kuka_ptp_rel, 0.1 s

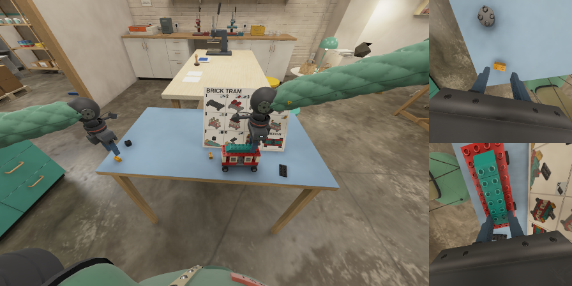R joints 117 39 -121 128 -81 67 166, 582 -100 115, 0 1 -100, 99 10 0, 30. L joints 116 90 -122 126 86 -85 15, 538 520 68, 0 0 -100, -37 -93 0, 45. Torso joints 557. Base. Head 6 43. Camera 140 12 541, 72 8 -69, 11 -99 0

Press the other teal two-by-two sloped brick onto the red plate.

R: PTP_REL {A1 0.10, A2 0.06, A3 0.08, A4 -0.02, A5 0.16, A6 0.11, A7 -0.11}
R: GRIP(20.5)
L: PTP_REL {A1 -0.29, A2 -0.02, A3 -0.14, A4 -0.07, A5 -0.23, A6 0.35, A7 -0.03}
